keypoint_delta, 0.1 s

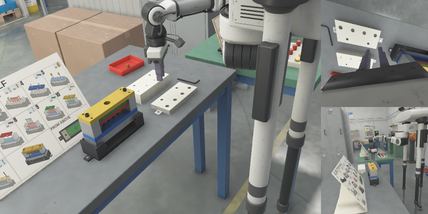R -55 550 1017, 0 100 0, -21 0 -98, 22. Base. Camera 698, -6 56 83, 99 10 0

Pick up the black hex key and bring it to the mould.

R515513531482500500520500500 B500500500
